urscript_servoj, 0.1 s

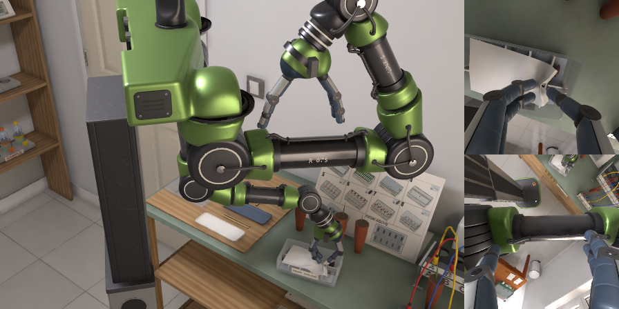R joints 4 80 131 3 109 -2, 245 -237 1645, 0 0 -100, 100 0 0, 126, tips 0 -75 146, 12 74 147, -12 74 147. L joints -12 -3 88 15 -47 156, 491 115 913, 0 0 -100, 88 -48 0, 15, tips 0 16 145, 12 -16 147, -12 -16 147. Torso joints 842. Base. Camera -67 -1083 2128, 17 83 -54, 98 -21 0
servoj([0.0684, 1.3957, 2.2882, 0.0465, 1.9022, -0.0373]) # right
rq_move(0) # right
set_thumb([0.000, -0.075, 0.146]) # right
set_index([0.012, 0.074, 0.147]) # right
set_middle([-0.012, 0.074, 0.147]) # right
servoj([-0.2037, -0.0580, 1.5344, 0.2667, -0.8133, 2.7230]) # left
rq_move(225) # left
set_thumb([0.000, 0.016, 0.145]) # left
set_index([0.012, -0.016, 0.147]) # left
set_middle([-0.012, -0.016, 0.147]) # left
set_torso([0.842])
set_base([0.000, 0.000, 0.0000])

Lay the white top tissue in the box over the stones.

servoj([0.0682, 1.3964, 2.2888, 0.0463, 1.9011, -0.0373]) # right
servoj([-0.1937, -0.0957, 1.6947, 0.2476, -0.9359, 2.7524]) # left
set_thumb([0.000, 0.015, 0.145]) # left
set_index([0.012, -0.017, 0.147]) # left
set_base([0.000, 0.000, 0.0003])
